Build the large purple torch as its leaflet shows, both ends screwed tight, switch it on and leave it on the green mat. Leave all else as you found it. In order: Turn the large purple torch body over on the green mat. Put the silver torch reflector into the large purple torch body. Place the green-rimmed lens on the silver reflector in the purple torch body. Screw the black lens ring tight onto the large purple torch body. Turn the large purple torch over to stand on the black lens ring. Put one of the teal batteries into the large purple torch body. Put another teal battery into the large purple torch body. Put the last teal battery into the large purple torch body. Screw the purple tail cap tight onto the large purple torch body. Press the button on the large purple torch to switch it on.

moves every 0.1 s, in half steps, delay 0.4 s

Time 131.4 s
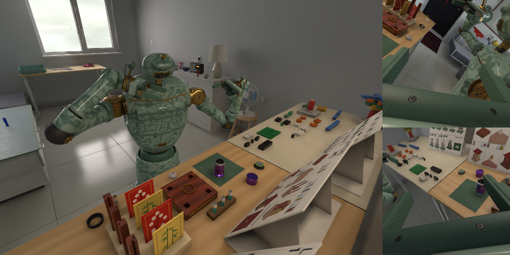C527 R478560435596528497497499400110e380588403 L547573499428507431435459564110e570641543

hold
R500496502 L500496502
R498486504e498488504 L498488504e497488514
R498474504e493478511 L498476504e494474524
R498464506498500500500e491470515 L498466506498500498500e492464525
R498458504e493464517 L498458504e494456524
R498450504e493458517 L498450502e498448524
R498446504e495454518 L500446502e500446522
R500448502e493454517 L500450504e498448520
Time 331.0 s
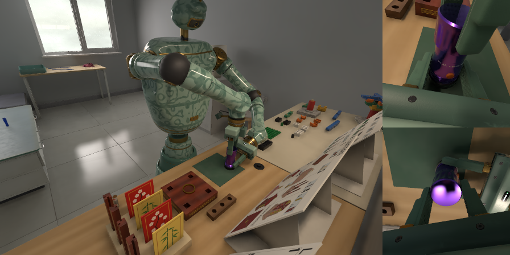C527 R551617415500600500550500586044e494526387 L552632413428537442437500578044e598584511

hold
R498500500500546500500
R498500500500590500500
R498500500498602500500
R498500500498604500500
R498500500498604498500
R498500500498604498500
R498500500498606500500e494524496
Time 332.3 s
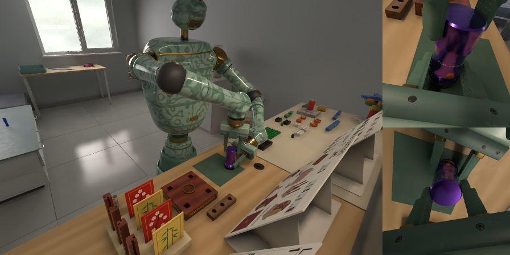C527 R551617415499600500591501459044e491532385 L552632413428537442437500578044e598584511

R500500500496604500500
R500500500496604500500
R500500500498606500500
R500500500498604500500
R500500500496604500500
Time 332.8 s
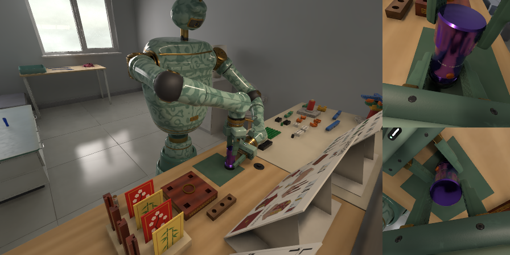C527 R551617415499600500514501401044e490538384 L552632413428537442437500578044e598584511

R500500500496604500500
R500500500498606502500
R500500500498602502500e496532504
R500500500498586502500
R500500500498570500500
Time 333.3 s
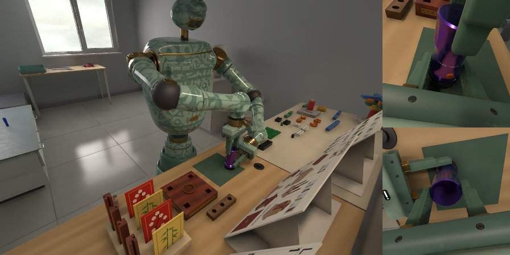C527 R551617415500600500423500436044e488544383 L552632412428537442437500578044e598584511

R498500500500558500500
R498500500500546500500
R500500500500534502500
R500500498500528502500
R500500498500518500500
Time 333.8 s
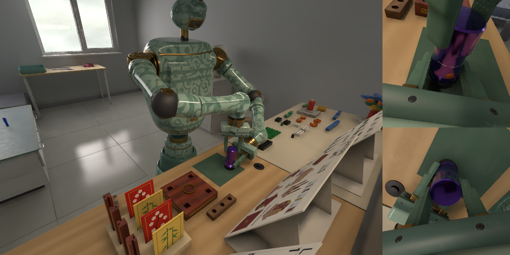C527 R551618415500600500401500513044e486551384 L551632412427537442437499578044e598584510

hold
hold
R500500500 L502500500498494500524
hold
hold
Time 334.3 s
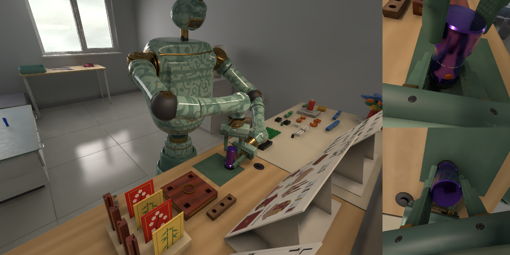C527 R551618415499600500406499534044e486553384 L551632413426538444439499579044e599584510

hold
R500498500498498500500 L498498500
R500492500498484500500 L498490500
R500482500500468500500 L500480500
R498466502500462500500 L500464500
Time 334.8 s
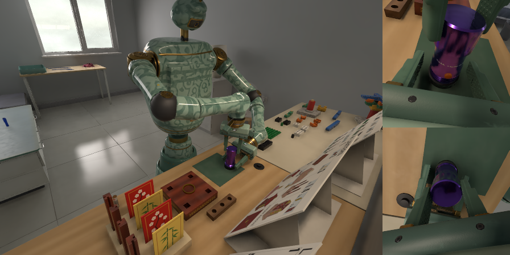C527 R551618415499600501407499537044e485554384 L552632413428537442437500578068e599584511

R498454502500464500500 L498452500
R500448502500464500500 L498444500
R500450502500460500500 L498446500
R498468502502446500500 L498466500
R498490502502430500500 L498488500
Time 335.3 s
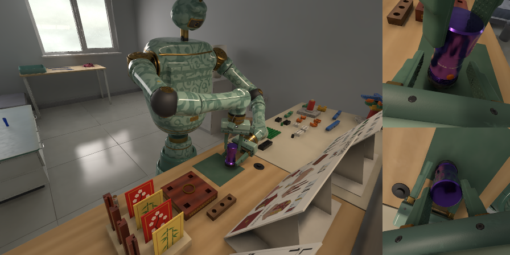C527 R551613415500600500401500514044e486550383 L551626413428537441437500577068e601582511

R500498500500424500500
R500498500500424500500
R498498500500424500500
R498496500500430500500
R498496502502456500500
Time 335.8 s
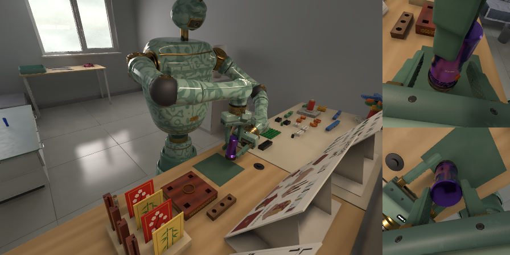C527 R551605415499600500408500462044e486541382 L551617412428537441437500577068e605577512

R500498502
R500498500500498500500
hold
hold
L500500502500500498492
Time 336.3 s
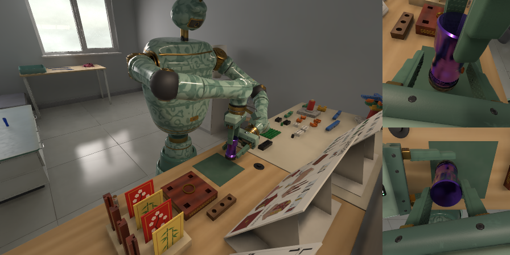C527 R551605415499600501442500418044e487536382 L551617412428537441437500578068e605577512

L498500502500500498460
L498498502500500500460
L498498502500500500490
L500498502500500500490
L500498502500500500490
hold
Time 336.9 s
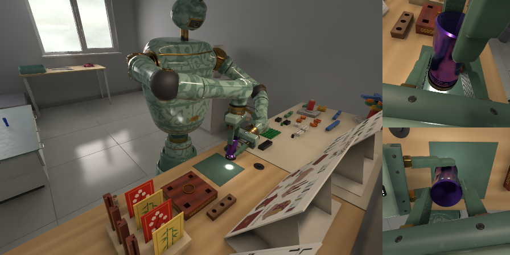C527 R551605415499600500443500418044e487536382 L551617412428538441437500577044e605577512

hold
hold
hold
L498498500500500500524
hold
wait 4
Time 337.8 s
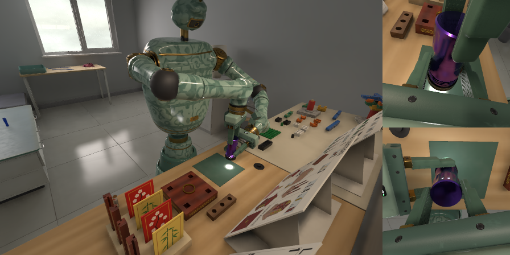C527 R551604415499600501442500418044e487536382 L551617412428538442437500578049e605577512

R498516500 L517490515
R498536500 L536482527
R500542502 L543478532
R502540502 L545478534
R500532502 L545476534
R498522500 L543476534
R498514500 L540480531
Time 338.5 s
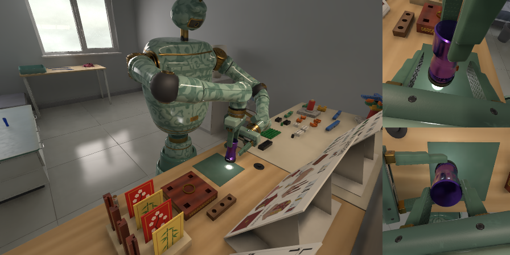C527 R551609415499600501442500418044e487539382 L555615415428538441437500577068e607575515

R500508500500500500520 L532484525
R500504502 L517490513
hold
L500498502
R500498500
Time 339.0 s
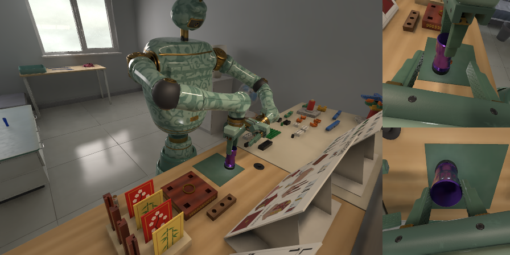C527 R551617415499600501442500418044e488544383 L567609425428538441436500577068e612570526

hold
L498500500
hold
hold
R498472502
R496444500498500498500
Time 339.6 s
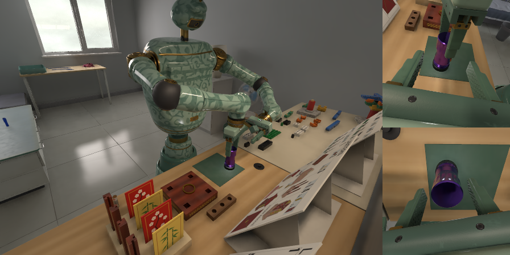C527 R551618415499600501442500418064e488544383 L569608427428538441437500577068e612569528

R490436497497500490500
R481440492496500482500
R475452488494500475500
R473466488492500471500
R473470488492500471500
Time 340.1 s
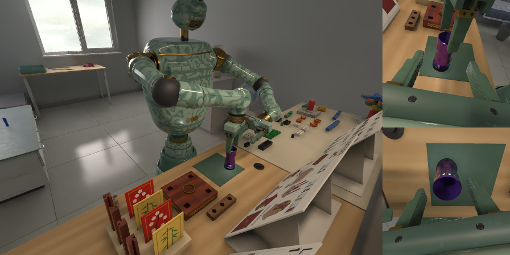C527 R551612415500600500442500418064e487540382 L569608426428537441437500577068e612569528

R473470488492500473500
R477474490494500477500
R485480493496500482500
R492488495
R496496500
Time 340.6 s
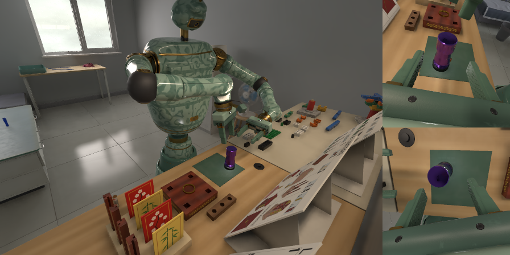C527 R544599412524597494444509418064e470536376 L569608427428537441437500577068e612569528

hold
hold
hold
hold
hold
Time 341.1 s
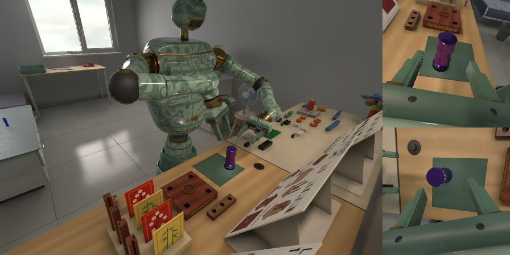C527 R541595410537593491445514418064e461536374 L569608427428537441437500577068e612569528

hold
hold
hold
hold
hold
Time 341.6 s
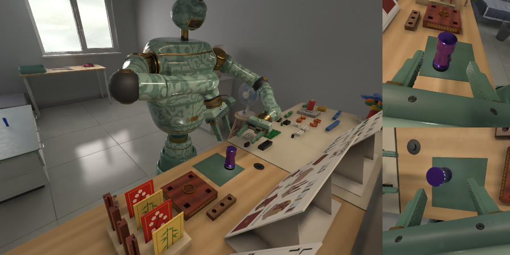C527 R541595410536593491445514418064e461536374 L569608426428538441437500577068e612569528

hold
hold
hold
hold
hold
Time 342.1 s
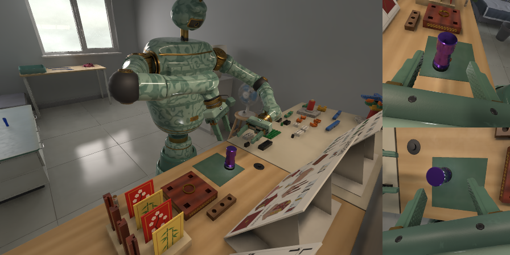C527 R541595410536593491445514418064e461536374 L569608427428538441437500577068e612569528

done
